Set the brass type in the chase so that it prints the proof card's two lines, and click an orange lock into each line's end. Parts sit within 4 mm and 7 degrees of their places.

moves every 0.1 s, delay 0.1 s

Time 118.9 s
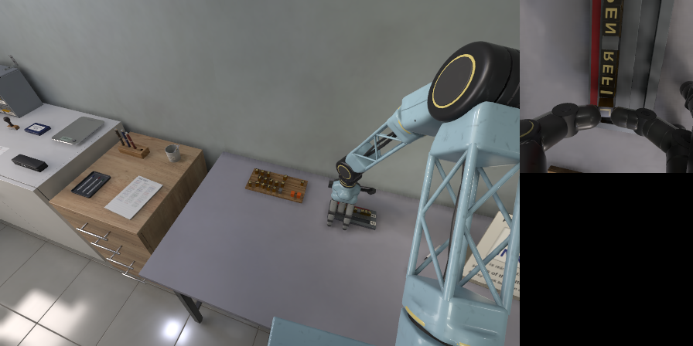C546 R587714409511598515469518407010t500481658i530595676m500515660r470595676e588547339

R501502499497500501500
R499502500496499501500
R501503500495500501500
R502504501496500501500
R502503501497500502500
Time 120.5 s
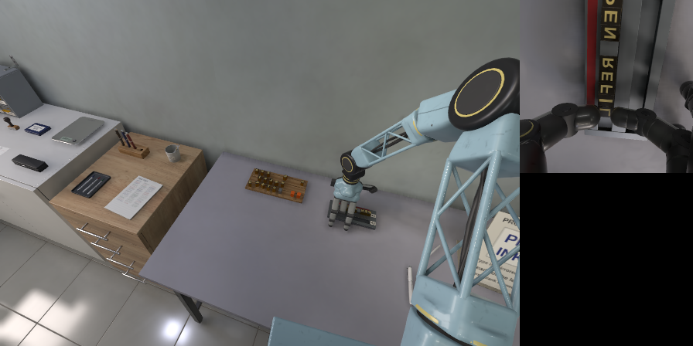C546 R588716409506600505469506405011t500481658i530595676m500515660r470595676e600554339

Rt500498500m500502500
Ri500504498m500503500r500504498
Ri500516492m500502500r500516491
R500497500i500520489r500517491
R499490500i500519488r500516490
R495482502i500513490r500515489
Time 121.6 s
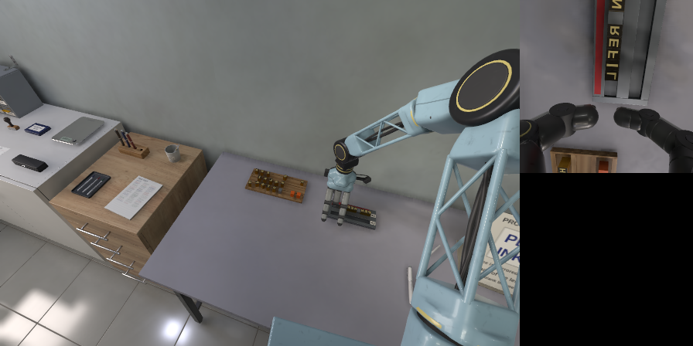C546 R575706415504600503468505405016t500479658i530624658m500518660r470620661e594551340

R450498525e473511518
R450499525500500501500r500503497e472513519
R450500525500500501500r500503497e472514518
R450500525r500503497
R450500525500500501500
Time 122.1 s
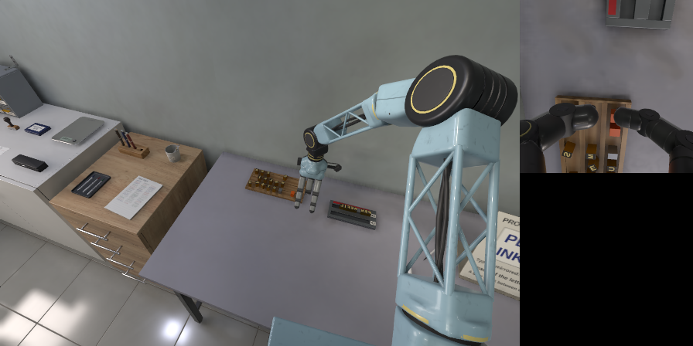C546 R550705428503600502468503405016t500479658i530624657m500518660r470619662e580558349

R449500525500500501500r500503497
R451501525500500501500r500507494
R452504524500500501500r500507494
R456506522500500501500r500508493
R463508518500500501500r500503497
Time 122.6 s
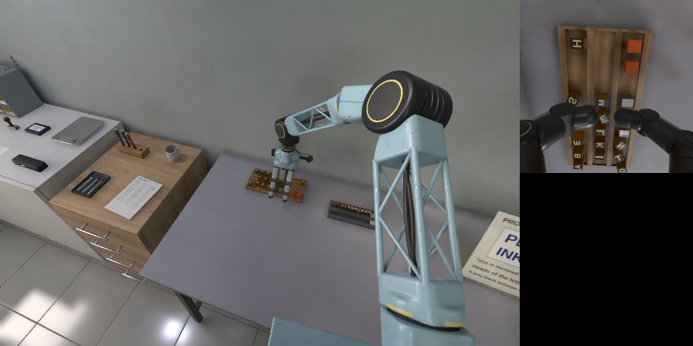C546 R525706441502600501468501405016t500479658i530624657m500518660r470623659e566569358

R473510514500500501500
R483511509500500501500
R492509505500500501500
R497505501
hold
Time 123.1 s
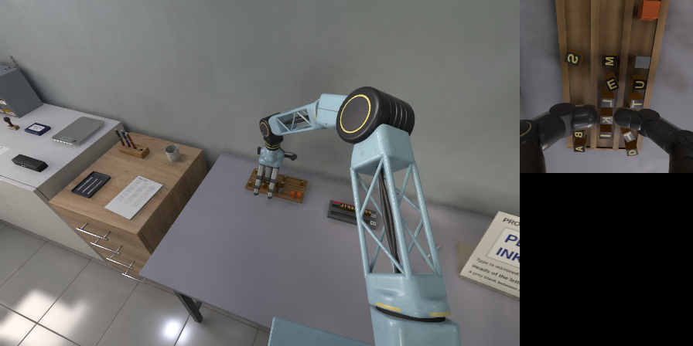C546 R515710446500600499468500405016t500479658i530624657m500518660r470625657e561577362

R500500499
hold
hold
R500505500500499500500
R500511499500498500500
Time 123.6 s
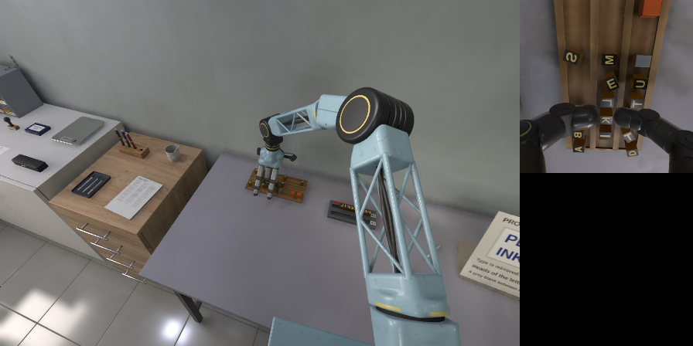C546 R514711446500600500468500405016t500479658i530624657m500518660r470625657e561577362

R501514499
R501510500
R500506500
R500504500
hold
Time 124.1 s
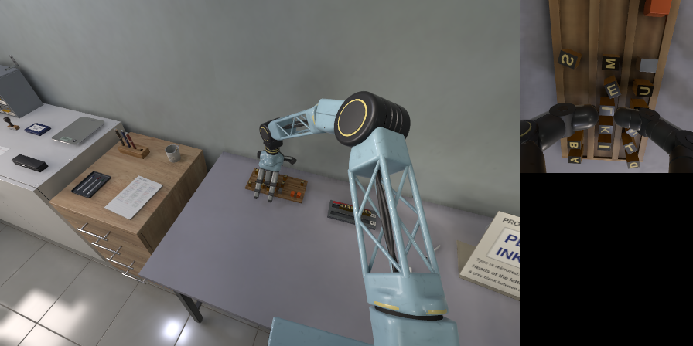C546 R514716446500600500469500405016t500479658i530624657m500518660r470625657e561580363

hold
hold
Rt500503500m500497500
R500500500t500505500m500495500
Rt500505500
Rt500504500m500495500
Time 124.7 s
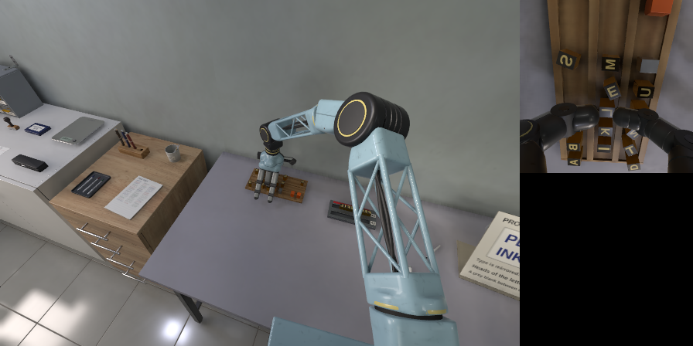C546 R514716446500600500469500405011t500482658i530624657m500516660r470625657e561580363

Rt500500499m500498499r500499501
Rt500502498i500497503m500495497r500496503
Rt500504496i500493506m500492495r500493506
Ri500493506r500492506
Rt500505497i500492506m500492496r500492506
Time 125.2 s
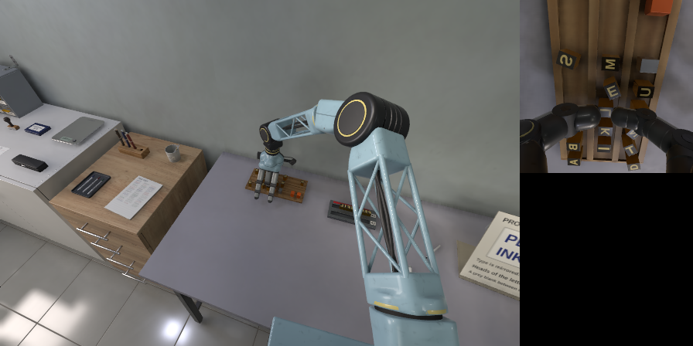C546 R514716446500600500469500405010t500481658i530619662m500515660r470619662e561580363

R500500500i500492506r500492506
R500498500i500492506r500492505
R500492500i500492505r500492505
R502483499i500492505r500492505
R508473496501500500500i500493504r500492505
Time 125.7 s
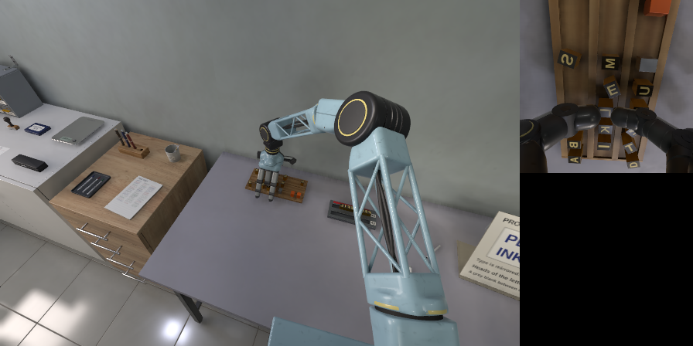C546 R515713445500600500469500405010t500481658i530607670m500515660r470607670e561578362

R518470490502500499500i500493504r500492505
R532473483502500499500i500494503r500491504
R543481477502501498500
R549489475i500496502r500496502
R549494474501500498500
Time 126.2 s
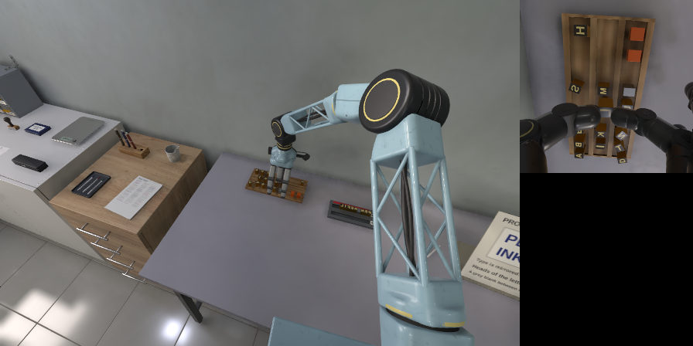C546 R531702437502600504469505405010t500481658i530599675m500515660r470595676e571561353

R550498475502500498500i500497501
R550499474502500498500
R550500474502501498500i500498501r500499500
R550500474
R550501474502501498500
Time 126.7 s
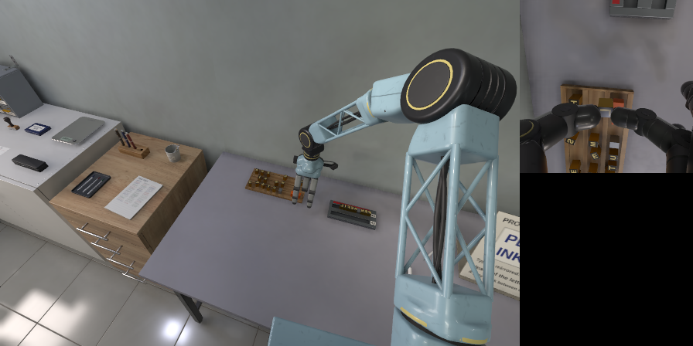C546 R556702424505600508469509406010t500481658i530596676m500515660r470594676e583550343

R549502474502500498500
R547505475502500498500
R543509478501501498500
R535513482502501498500
R525516487502500498500
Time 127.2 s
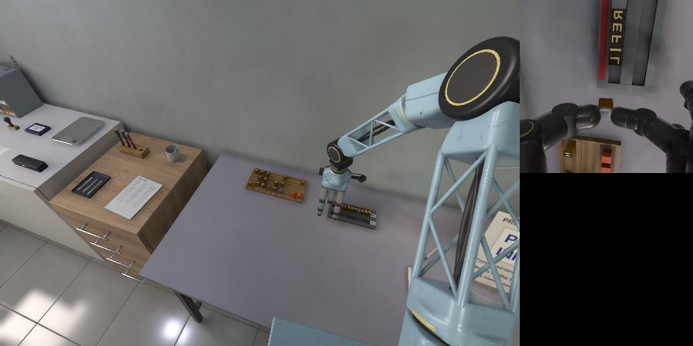C546 R579705413509599512468514406010t500481658i530595677m500515660r470594676e590545336

R514515492502500498500
R506512497
R501506498501500499500
hold
hold
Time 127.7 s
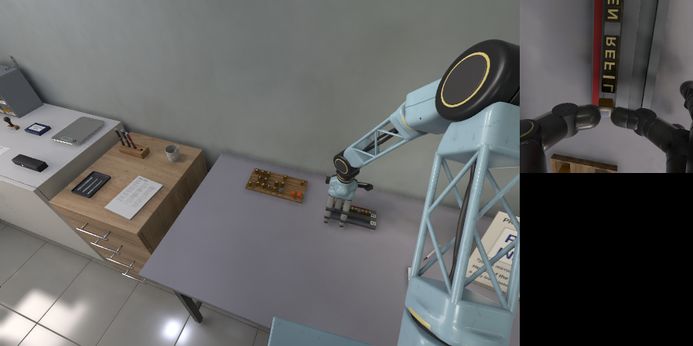C546 R583710410510598514469517407010t500481658i530595677m500515660r470594676e589546337

hold
hold
R500501500
R501504500501500499500
R501506500
R501506500
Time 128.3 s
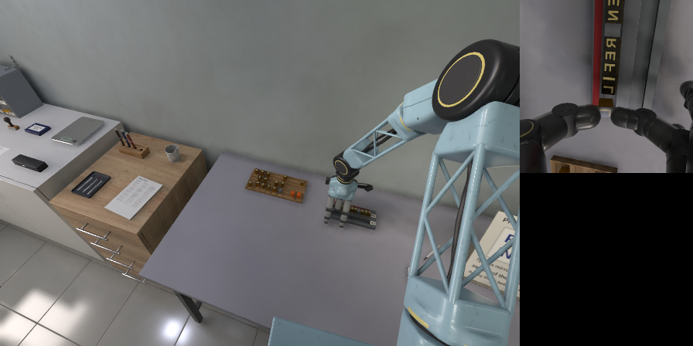C546 R583712410511598515469518407010t500481658i530595677m500515660r470594676e587546338

R502505500
R502505499
R500504498
R500503498499500500500
R500503498498500500500
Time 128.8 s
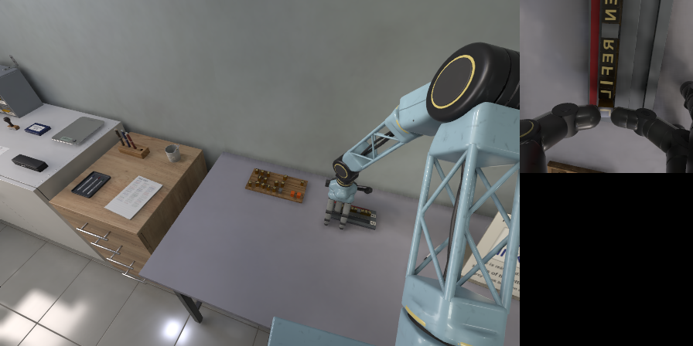C546 R583714410511598515469518407010t500481658i530595677m500515660r470594676e587548339

R501503499497500501500
R501503500496500501500
R502503501495500502500
R502503502494500502500
R503503501494500503500
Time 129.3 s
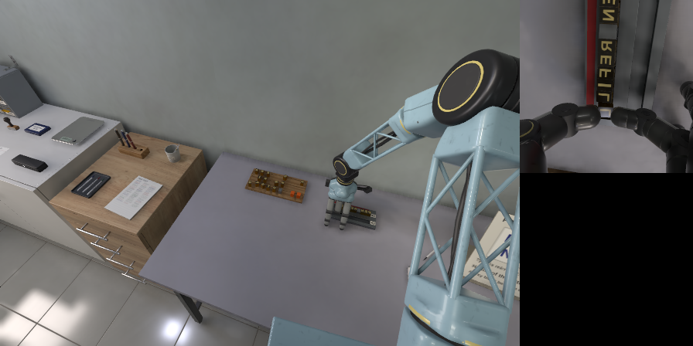C546 R584716410509599507468510406010t500481658i530595677m500515660r470594676e594552340

R503503501495500504500
R502502501496500504500
hold
hold
hold
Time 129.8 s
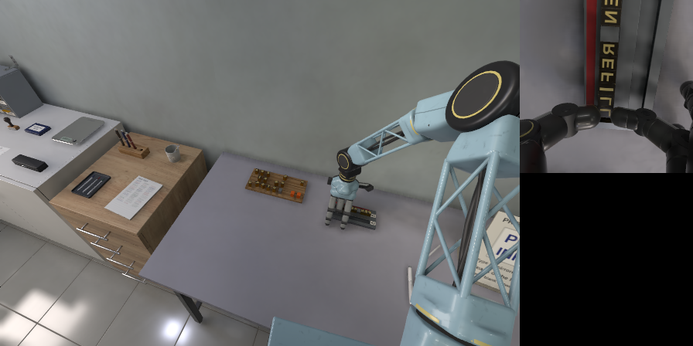C546 R585716410505600502468503405010t500481658i530595677m500515660r470594676e600555341

Rt500504498m500495497
Rt500501500m500499500
Rt500499500m500501500
hold
Rt500498500m500502500
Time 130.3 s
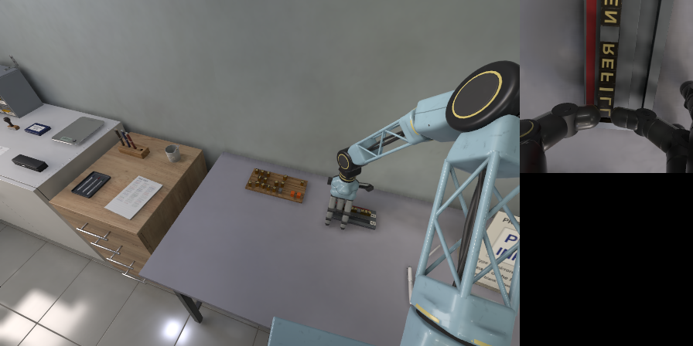C546 R585716410505600502468503405012t500481658i530595677m500516660r470594676e600555341

Rt500498500m500502500
Ri500507496m500503500r500507497
Ri500517491m500502500r500516491
R500498500i500519489r500517491
R500491500i500516489r500516490
R496483502i500510493r500513491
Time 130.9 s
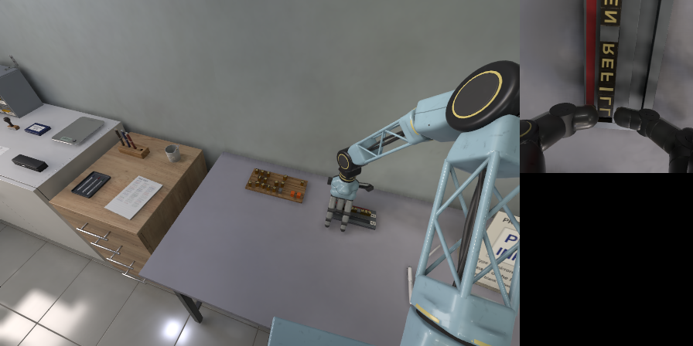C546 R585715410505600502468503405016t500479658i530614666m500518660r470612667e600555340

R486477506500500501500i500510492r500512491
R473477512i500507494
R461481519i500505496
R454488523r500501499
R449494524499500501500i500503497
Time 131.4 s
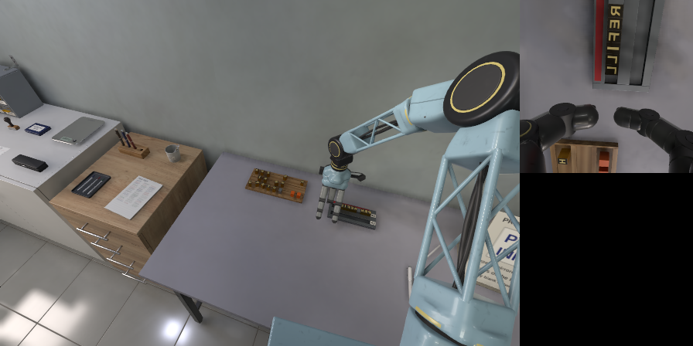C546 R570705417504600502468503405016t500479658i530622659m500518660r470624658e594552341

R449497524
R450499524r500502498e471512518
R450500524i500504497e470513518
R450500524500500501500r500503497e471515517
R450500524i500502498
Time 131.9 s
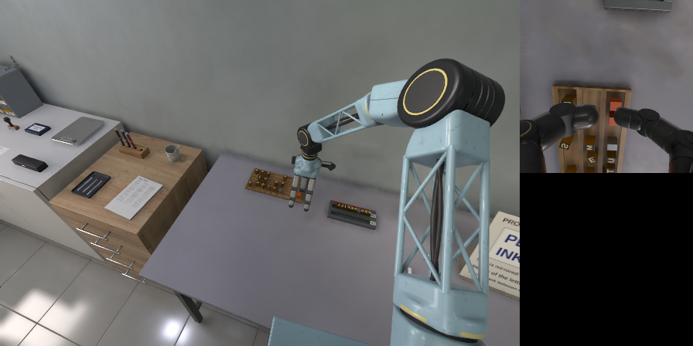C546 R545705429503600500468501405016t500479658i530624657m500518660r470622659e580559350

R450500524
R449500524501500501500
R450500524
R451501523
R451503523500500501500
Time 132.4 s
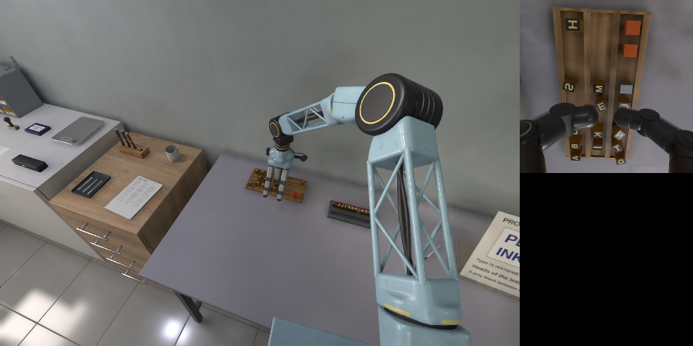C546 R519705442502600500468501405016t500479658i530625657m500518660r470622659e564570358

R454505521
R462509518
R471510514
R482511509501500501500
R491510504
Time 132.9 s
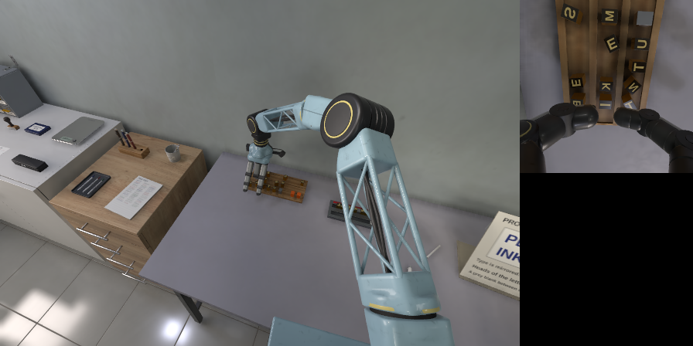C546 R502709450501600499468500405016t500479658i530625657m500518660r470622659e553582364

R498506501
hold
hold
hold
R500506500
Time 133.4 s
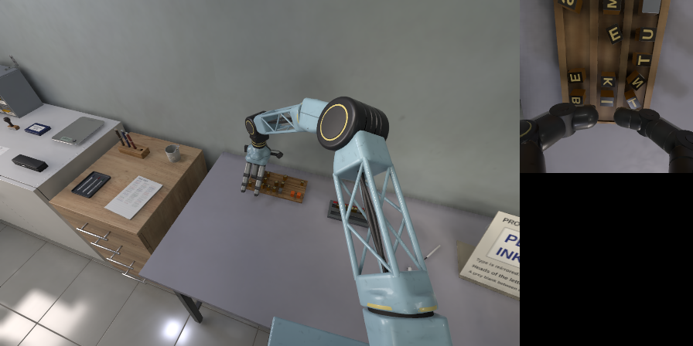C546 R501711450500600500468500405016t500479658i530625657m500518660r470622659e552583364

R500512499
R500513499
R500509500500501500500
R500506500
R500504500
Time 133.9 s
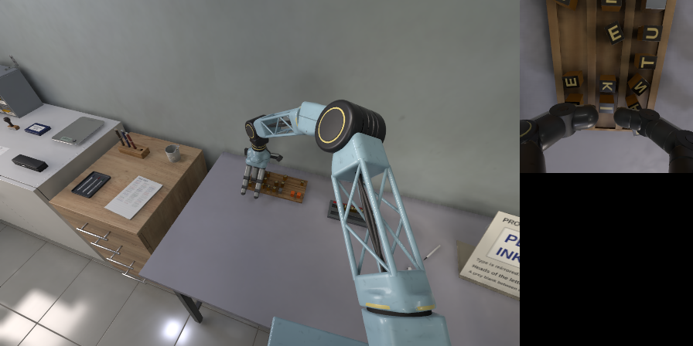C546 R501716450500600500467500406016t500479658i530625657m500518660r470622659e552586365

R500502500
hold
hold
Rt500504500m500497500r500503498
Rt500505500m500495500
R501501500t500505500m500495500
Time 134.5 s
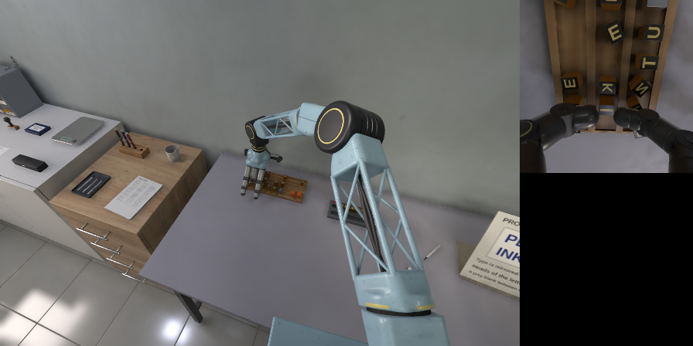C546 R501716450500600500467500406011t500481658i530625657m500516660r470623658e552586365

Rt500504500m500495500
Rt500500499i500499501m500497499
Rt500502498i500495504m500494497r500495504
Rt500504496i500493506m500492495r500493506
Ri500493506r500492506
Ri500492506r500492506
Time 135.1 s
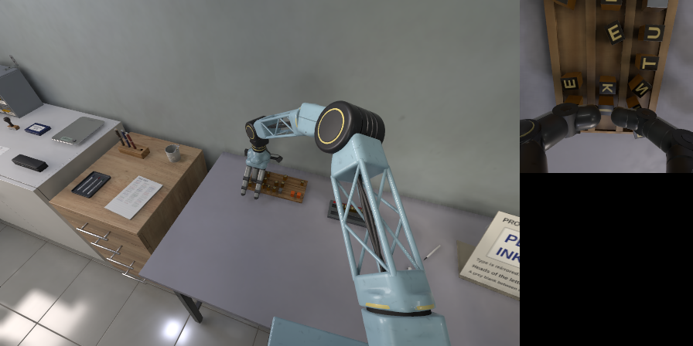C546 R501716450500600500467500406010t500482658i530620661m500515660r470619661e552586365

Ri500492506r500492506
R500497500i500492506r500492505
R500490500i500492505r500492505
R503480498i500492505r500492505
R509471494501500500500i500493504r500492505
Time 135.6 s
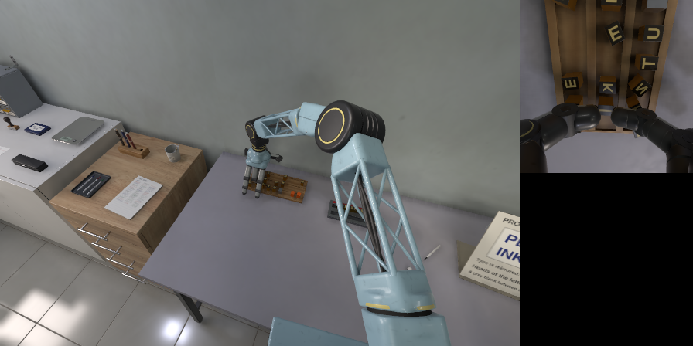C546 R501714450500600500467500406010t500481658i530607670m500515660r470607669e552584364

R521470488i500493504r500492505
R534475481501500499500r500491504
R544483476501500499500
R548490474501500499500i500497501r500496502
R550495473501500499500
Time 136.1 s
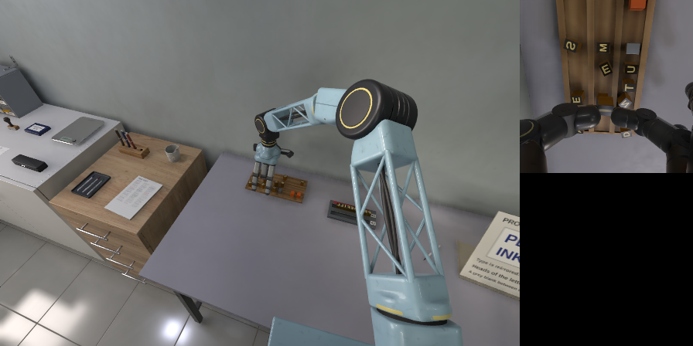C546 R516702442501600503467503406010t500481658i530600674m500515660r470595676e564566356

R550498473501500499500
R550499473501500498500i500497501
R550499473
R549500473501500499500
R549500473501500499500
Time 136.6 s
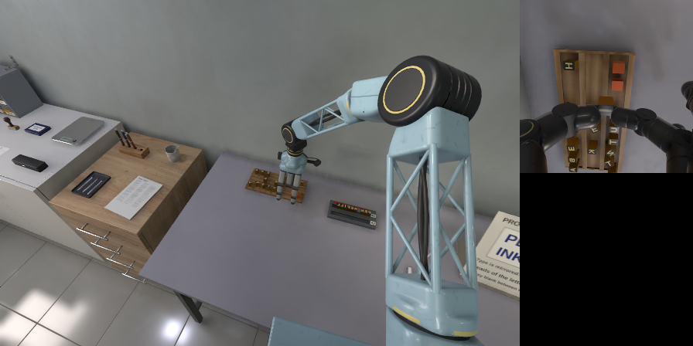C546 R541701428504600506467506406010t500481658i530595676m500515660r470595676e578553346

R549500473501500498500
R550499474
R550500473501500499500
R550500472501500499500
R549499473501500498500
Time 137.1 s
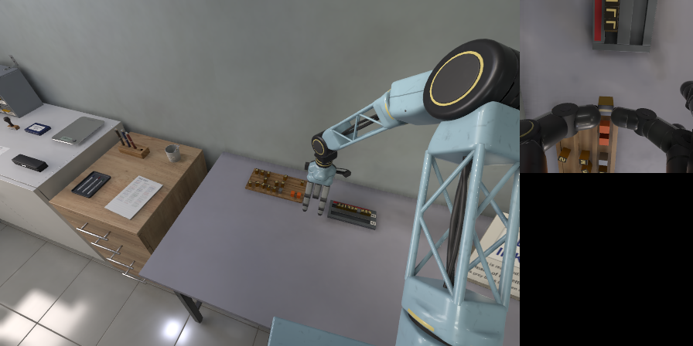C546 R566702415505599508467510406010t500481658i530595676m500515660r470595676e589545336

R549499473501500498500
R550500473
R550502472501500499500
R548503474501500499500
R546506474501500498500
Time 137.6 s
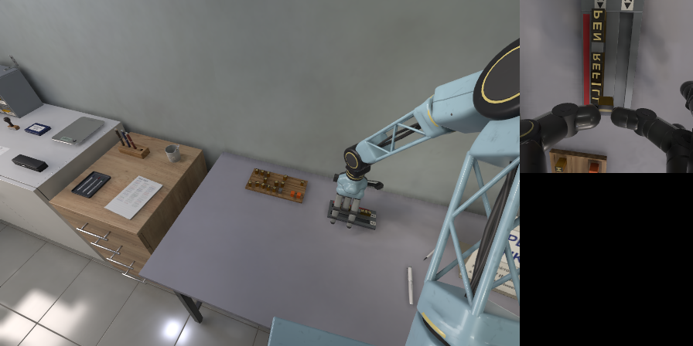C546 R591702401508599511468513406010t500481658i530595676m500515660r470595676e599539326

R542510477501501498500
R534514482502500499500
R523515488502500499500
R511515493
R504511497501500498500
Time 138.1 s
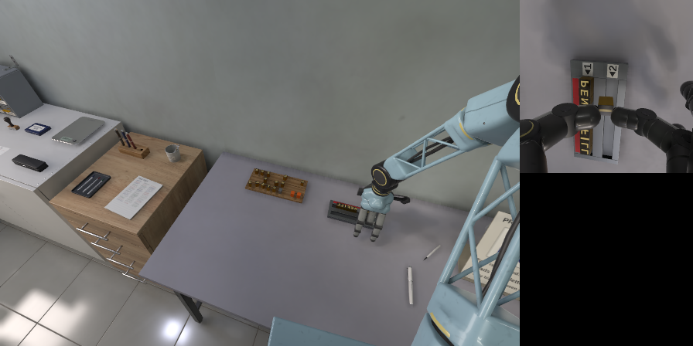C546 R608708392509599514468516407010t500481658i530595676m500515660r470595676e604540324

hold
hold
hold
hold
hold
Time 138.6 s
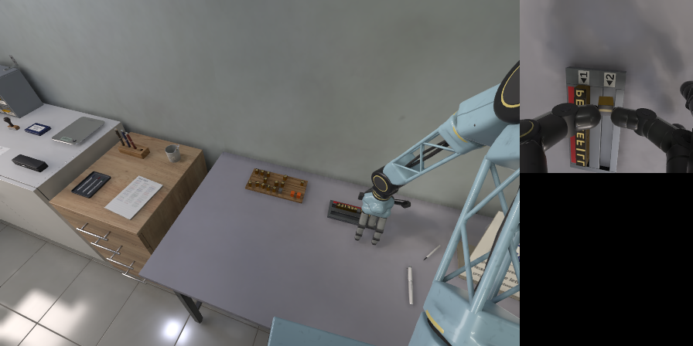C546 R609710391511598514468517407010t500481658i530595676m500515660r470595676e602540326

R500502500
R501505500
R501506500501500500500
R501506500501500499500
R501505500
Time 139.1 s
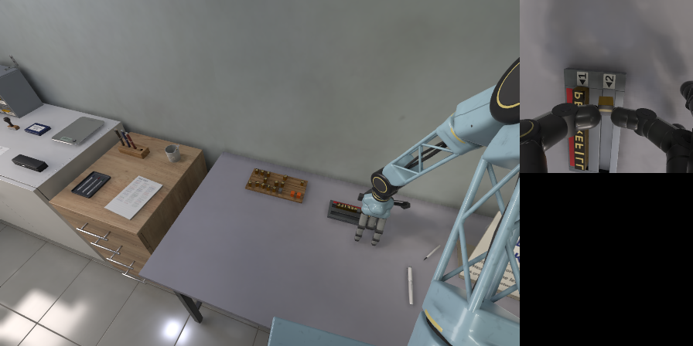C546 R609712391511598515468518407010t500481658i530595676m500515660r470595676e601541327

R501505499
R501504498499500500500
R501503498497500501500
R501503499496500501500
R501503500496500502500
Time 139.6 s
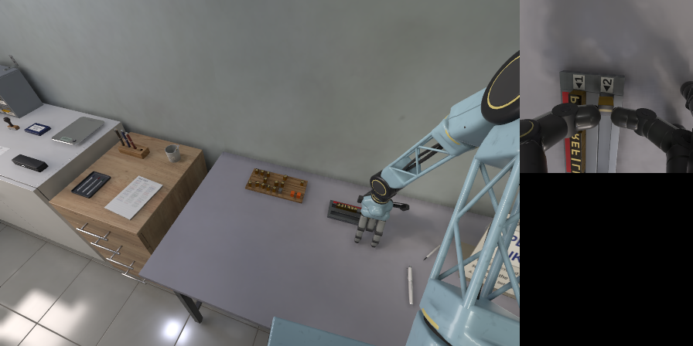C546 R610714391511599513468515406010t500481658i530595676m500515660r470595676e603544328

R500503500497500502500
R502503501496500502500
R503503501494500502500
R503503501495500503500
R502502501497500503500
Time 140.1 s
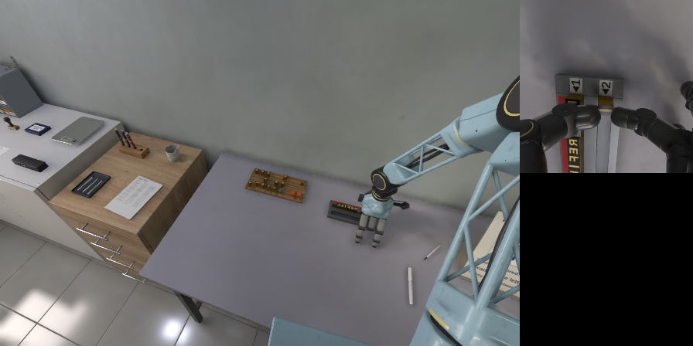C546 R611716391508600504468507405010t500481658i530595676m500515660r470595676e612548328

R501501500499500503500
hold
hold
hold
Rt500503499m500496498
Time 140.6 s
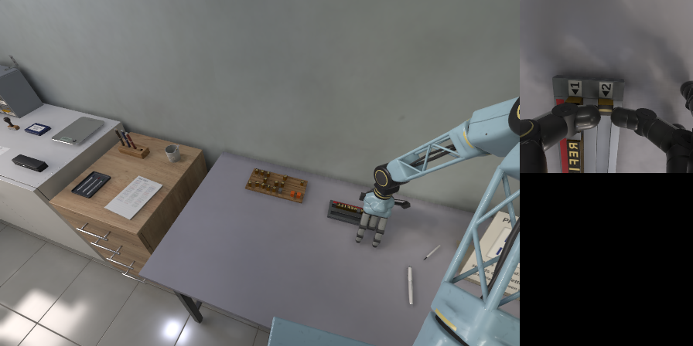C546 R611716391505600503468504405010t500481658i530595676m500515660r470595676e615550327

Rt500501500m500499500
Rt500499500m500501500
hold
Rt500498500m500502500
Rt500498500m500502500
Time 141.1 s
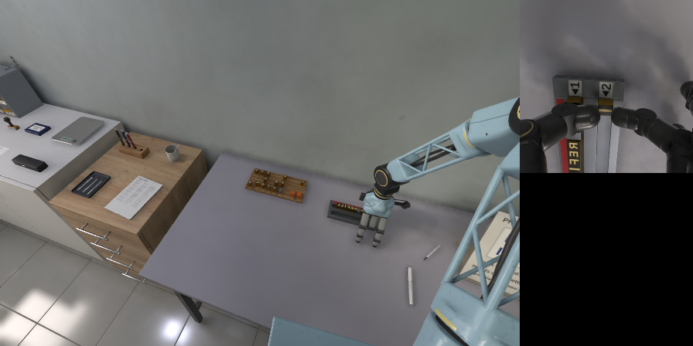C546 R611716391505600503468504405012t500481658i530595676m500516660r470595676e615549327

Rt500498500i500502499m500503500r500502499
Ri500515492r500516492
Ri500517491r500520488
Ri500516490r500520487
R500497500i500515489r500514489
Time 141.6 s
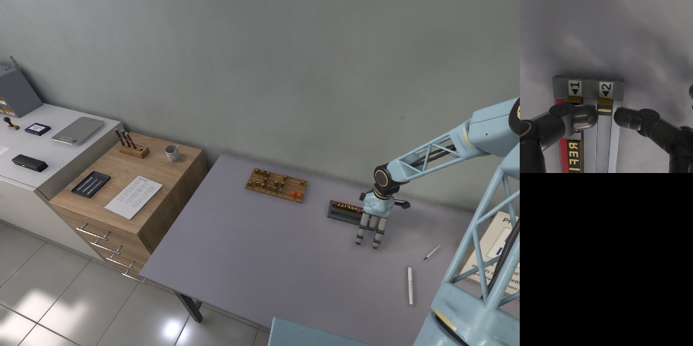C546 R611716391505600503468504405017t500479658i530609669m500519660r470611668e615549327

R499490500i500513490r500510492
R494482502500498500500r500506495
R484477507500495500500
R472478513500492500500r500502498
R460483519499491501500i500501499e482494506
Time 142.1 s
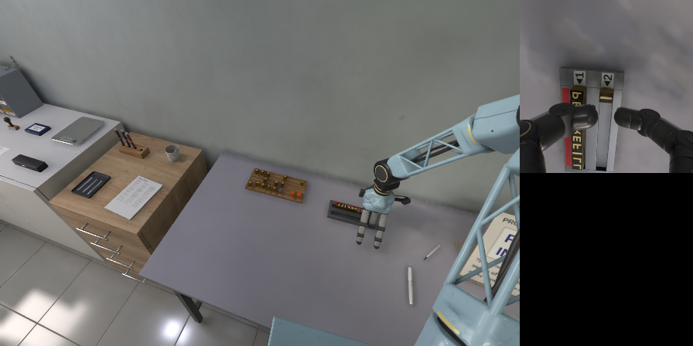C546 R607709393505600503472505404017t500479658i530624658m500519660r470624657e613545324

R452489521499491501500e479500514
R449495523499491501500r500503497e479504517
R449498522500491500500e481508519
R449500523500491500500e481510520
R449500523500491501500e480510520
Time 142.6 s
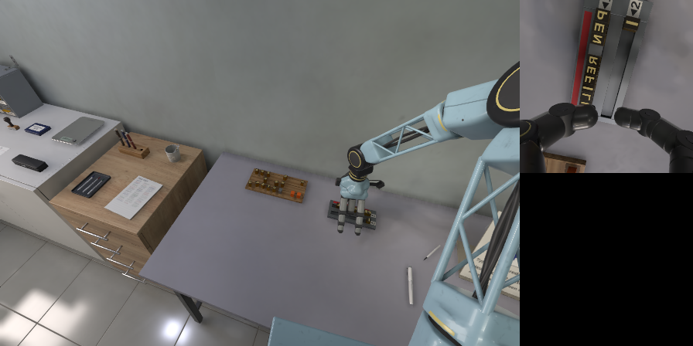C546 R582705404503600503488503401017t500478658i530624657m500519660r470622659e602547332

R449500524500491501500e479512520
R449500523499492501500
R449499523500491501500
R450500523500491500500
R450500523500491500500
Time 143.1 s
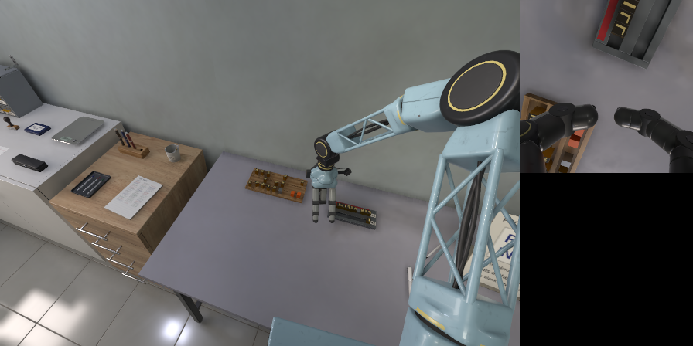C546 R557705416502600502504502400017t500478658i530624657m500519660r470622659e592554343

R449500523500491501500
R450500523500491501500
R449500523500491501500
R448500523500491500500
R449502523500491500500
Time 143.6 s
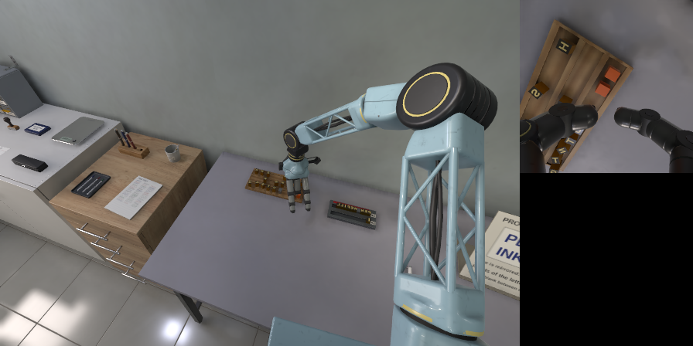C546 R531705427501600501519501402017t500478658i530624657m500519660r470622659e580564353

R451503522500492500500
R455506520500492501500
R463508517500491501500
R472510513500491501500
R483511508500491500500
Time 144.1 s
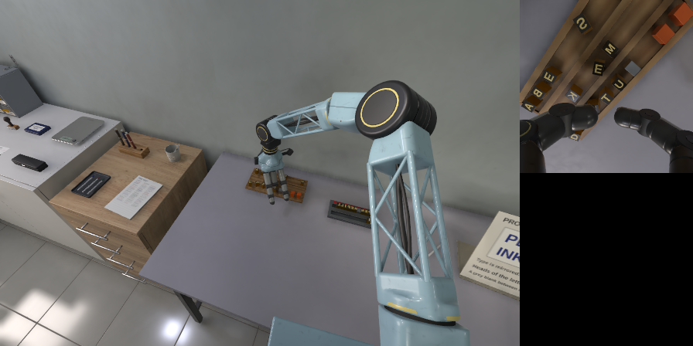C546 R509707438500600500534500406017t500478658i530624657m500519660r470622659e567576361

R491510503501493500500
R497506501501496500500
hold
hold
hold
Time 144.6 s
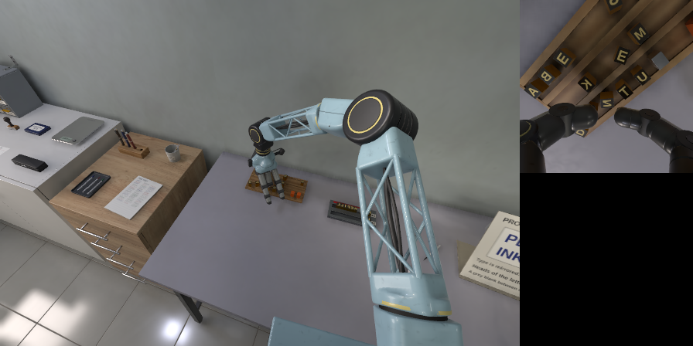C546 R505711439500600500542500409017t500478658i530624657m500519660r470622659e566579363

R501505500
R501511500500499501500
R501513500
R500510500
R500506499
R500504499
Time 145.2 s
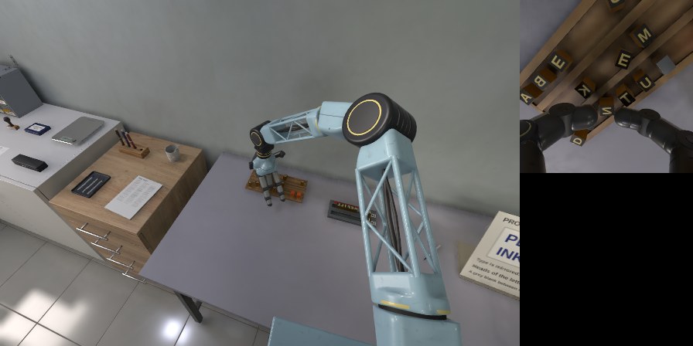C546 R505715439499600500543500410017t500478658i530624657m500519660r470622659e566582364

hold
R500500500
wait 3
Rt500504500m500497501r500502498
R500500500t500505500m500495501
Rt500505500m500495500
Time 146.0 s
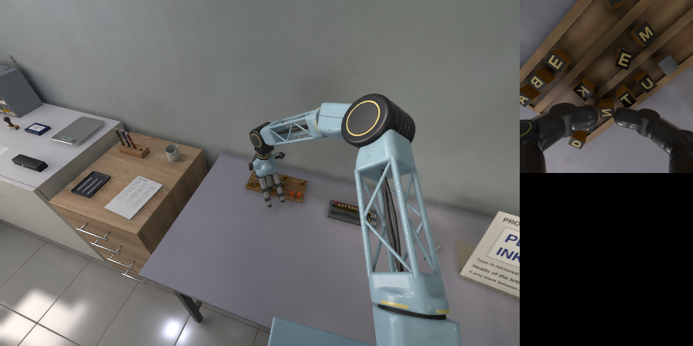C546 R505716439499600500543500410012t500481658i530624657m500517661r470622660e566582364

Rt500501500m500500499
Rt500501498i500499501m500496497
Rt500503497i500494505m500494496r500499500
Rt500504497i500493506m500492496r500495504
Ri500492506r500493506
